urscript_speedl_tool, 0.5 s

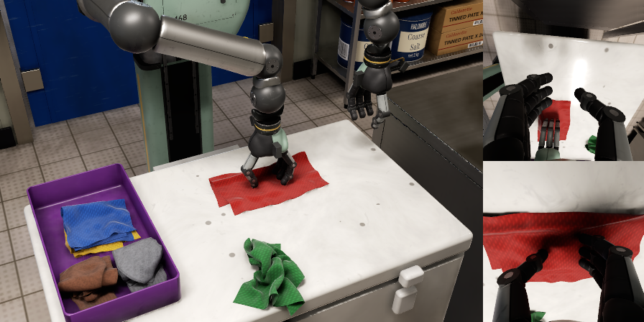R 61 910 1139, 2 100 2, 91 -3 41, 49, tips 0 -35 145, 23 33 147, 0 33 147, -23 33 146. L 304 788 1219, 1 100 0, 42 0 -91, 35, tips 0 27 145, 23 -26 146, 0 -26 147, -23 -26 147. Base. Camera 1780, 0 60 80, 100 0 0

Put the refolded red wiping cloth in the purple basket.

speedl(in_tool([0.000, 0.000, 0.007, 0.00, 0.00, 0.00]), a=5) # right
rq_move(185) # right
set_thumb([0.000, 0.023, -0.005]) # right
set_index([0.000, -0.012, -0.002]) # right
set_middle([0.000, -0.012, -0.002]) # right
set_ring([0.000, -0.009, -0.001]) # right
speedl(in_tool([0.000, 0.000, 0.000, 0.00, 0.00, 0.00]), a=5) # left
rq_move(184) # left
set_thumb([0.000, 0.000, 0.000]) # left
set_index([0.000, 0.000, 0.000]) # left
set_middle([0.000, 0.000, 0.000]) # left
set_ring([0.000, 0.000, 0.000]) # left
set_base([0.000, 0.000, 0.000])
